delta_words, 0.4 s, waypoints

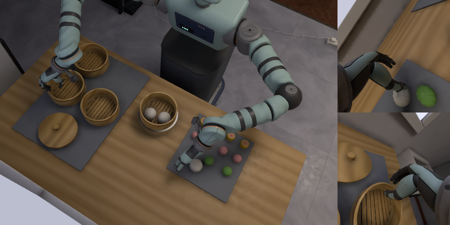R -373 998 587, 0 100 0, -97 1 -26, 28, tips 13 19 104, 18 59 105, 4 60 105. L 134 1055 319, 0 100 0, 71 0 70, 58, tips 12 -4 105, 18 -75 105, 3 -75 106. Base. Camera 1916, 6 89 44, 100 -7 0

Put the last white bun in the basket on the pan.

R right 1 up 1t500500500i500500500m500500500 L right 40 up 1 away 1 open 3t500502500i500498500m500498500 B500500500
